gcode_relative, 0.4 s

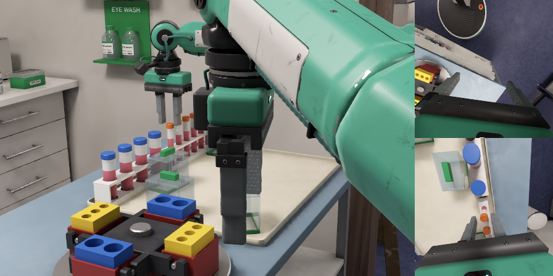R 682 -503 995, -1 0 -100, 96 -29 -1, 34. L 379 327 1133, 0 0 -100, 0 100 0, 110. Base. Camera 306 843 1354, 20 -94 -28, -98 -20 -2

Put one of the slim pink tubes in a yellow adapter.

T1 G91 G1 X0.2 Y-0.2 Z-11.9
